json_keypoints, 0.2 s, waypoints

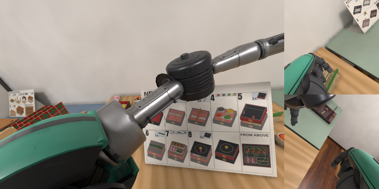R 450 -96 315, -1 -2 -100, 72 -70 1, 41, tips 15 8 124, 15 85 126, 6 44 74, -10 40 66, -21 39 60. L 696 -41 256, 12 -22 -97, -93 -38 -3, 41, tips 15 -8 124, 15 -84 126, 6 -44 74, -10 -40 66, -21 -39 59. Base. Head 56 23. Camera 140 77 439, 42 77 -48, 82 -55 -16
{"right": {"points": [450.7, -94.4, 435.1, 428.3, -74.9, 314.9, 471.8, -117.4, 315.3], "thumb": [15.3, 8.5, 124.5], "index": [15.2, 84.9, 125.6], "middle": [6.4, 43.7, 73.7], "ring": [-10.0, 40.0, 65.9], "little": [-21.4, 39.3, 59.6]}, "left": {"points": [681.4, -13.9, 372.3, 667.7, -52.0, 255.3, 724.0, -29.2, 257.0], "thumb": [15.1, -8.4, 124.4], "index": [14.9, -84.5, 125.8], "middle": [6.4, -43.8, 74.3], "ring": [-10.1, -40.3, 66.1], "little": [-21.1, -39.3, 59.3]}, "base": [0.0, 0.0, 0.000], "head": [0.983, 0.398]}

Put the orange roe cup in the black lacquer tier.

{"right": {"points": [450.6, -94.3, 435.1, 428.4, -75.0, 314.9, 471.6, -117.2, 315.3], "thumb": [15.2, 8.6, 124.5], "index": [15.2, 85.4, 125.6], "middle": [6.4, 43.7, 73.8], "ring": [-10.0, 40.0, 66.0], "little": [-20.8, 39.3, 59.1]}, "left": {"points": [682.2, -16.4, 360.3, 664.8, -50.5, 242.0, 725.2, -27.0, 244.1], "thumb": [15.1, -4.9, 124.4], "index": [14.9, -89.0, 125.8], "middle": [6.4, -43.8, 74.4], "ring": [-10.2, -40.4, 66.2], "little": [-21.5, -39.3, 58.7]}}
